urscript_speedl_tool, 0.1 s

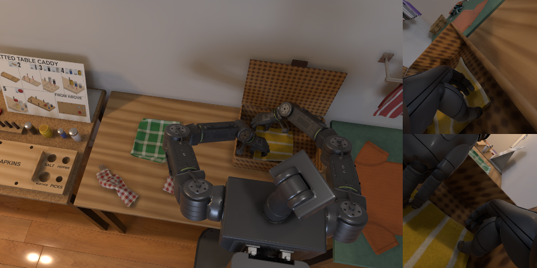R 281 1374 723, 0 100 0, -99 0 15, 31, tips 12 17 104, 18 61 105, 3 61 105, -10 62 102, -23 64 92. L 261 1374 599, 0 100 0, -99 0 15, 31, tips 12 -17 104, 18 -61 105, 3 -61 105, -11 -62 102, -23 -64 92. Base. Camera 1420, 1 89 45, 100 -1 0

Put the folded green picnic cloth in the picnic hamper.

speedl(in_tool([-0.001, -0.001, -0.106, 0.00, 0.00, 0.00]), a=5) # right
rq_move(150) # right
set_thumb([0.000, 0.000, 0.000]) # right
set_index([0.000, 0.000, 0.000]) # right
set_middle([0.000, 0.000, 0.000]) # right
set_ring([0.000, 0.000, 0.000]) # right
set_little([0.000, 0.000, 0.000]) # right
speedl(in_tool([-0.002, 0.004, -0.118, 0.00, 0.00, 0.00]), a=5) # left
rq_move(150) # left
set_thumb([0.000, 0.000, 0.000]) # left
set_index([0.000, 0.000, 0.000]) # left
set_middle([0.000, 0.000, 0.000]) # left
set_ring([0.000, 0.000, 0.000]) # left
set_little([0.000, 0.000, 0.000]) # left
set_base([0.000, 0.000, 0.00])
